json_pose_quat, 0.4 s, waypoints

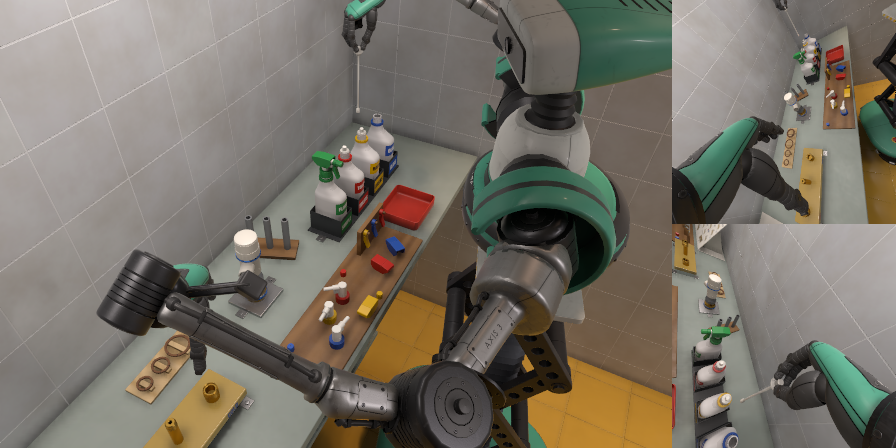R 422 -505 1262, 4 1 -100, 86 50 4, 3, tips 15 38 125, 24 58 126, 6 54 125, -10 42 57, -22 42 52. L 438 422 1259, 0 0 -100, -35 94 0, 96, tips 15 12 123, 21 -106 124, 4 -106 125, -13 -107 122, -28 -104 102. Base. Camera 156 784 1823, 19 -72 -67, -97 -24 -2
{"right": {"position": [0.422, -0.505, 1.262], "rotation": [0.012, 0.499, 0.866, 0.016], "gripper": 0.003, "thumb": [0.015, 0.038, 0.125], "index": [0.024, 0.058, 0.126], "middle": [0.006, 0.054, 0.125], "ring": [-0.010, 0.042, 0.057], "little": [-0.022, 0.042, 0.052]}, "left": {"position": [0.438, 0.422, 1.259], "rotation": [0.002, -0.176, 0.984, 0.002], "gripper": 0.096, "thumb": [0.015, 0.012, 0.123], "index": [0.021, -0.106, 0.124], "middle": [0.004, -0.106, 0.125], "ring": [-0.013, -0.107, 0.122], "little": [-0.028, -0.104, 0.102]}, "base": [0.000, 0.000, 0.000]}

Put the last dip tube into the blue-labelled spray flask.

{"right": {"position": [0.381, -0.573, 1.230], "rotation": [0.012, 0.499, 0.866, 0.014], "gripper": 0.000, "thumb": [0.017, 0.047, 0.122], "index": [0.023, 0.053, 0.124], "middle": [0.006, 0.053, 0.123], "little": [-0.021, 0.042, 0.052]}}
